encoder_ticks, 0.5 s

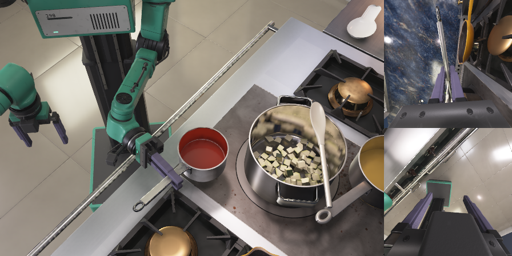R joints 70 50 -72 110 -101 97 -123, 377 -120 146, 0 0 -100, 0 -100 0, 80. L joints -8 -6 -19 112 92 53 -10, 532 203 159, 80 59 3, 12 -11 -99, 10. Torso joints 889. Camera 945 201 1012, -55 5 -83, 9 100 0
2845,2621,1233,3295,898,3148,644,80,1961,1979,1830,3325,3091,2656,1936,10,889

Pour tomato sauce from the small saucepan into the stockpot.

2844,2621,1233,3296,898,3148,644,80,2012,1959,1844,3448,3195,2693,1718,0,889
